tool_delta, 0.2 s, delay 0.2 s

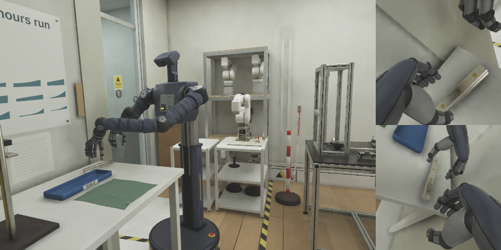R -442 323 1500, 0 100 0, -62 0 -78, 38, tips 15 21 124, 21 73 125, 4 73 125, -12 74 122, -28 76 109. L -523 354 1345, 1 100 0, 76 -1 -65, 64, tips 15 -8 124, 21 -86 126, 4 -87 125, -12 -87 122, -28 -88 109. Base. Camera 421, -1 14 99, 100 4 0

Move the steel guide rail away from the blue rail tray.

R501500500500500500501t500499500i500500500m500500500r500500500l500499500 L501501516500500500492t500496500i500503500m500505500r500505500l500505500
